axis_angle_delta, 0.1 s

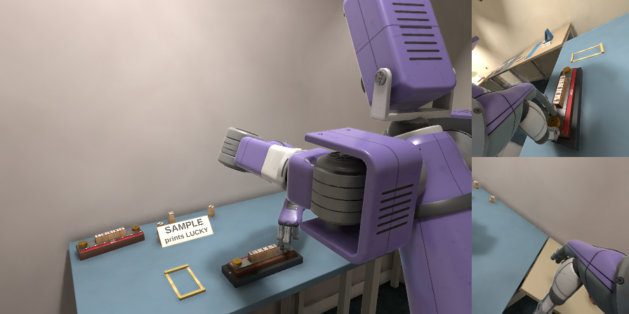R 450 -351 185, 0 0 -100, 100 0 0, 96, tips 15 -12 123, 21 106 124, 4 106 125, -13 107 122. L 404 35 54, -1 0 -100, 62 -78 -1, 19, tips 15 -28 124, 25 -64 126, 6 -61 126, -10 -43 56. Base. Camera -280 579 561, 84 -47 -27, -49 -87 -1

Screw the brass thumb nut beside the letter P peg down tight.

right position: 0.0 0.0 0.0; rotation: 0.02 1.00 -0.05 0.1
left position: 0.1 0.0 0.0; rotation: -0.02 -0.29 -0.96 1.5; gripper: 2.2; thumb: 0.0 0.2 0.0; index: 0.0 -0.1 0.0; middle: 0.0 -0.2 0.0; ring: 0.0 0.0 0.0
base: 0.0 0.0 0.0
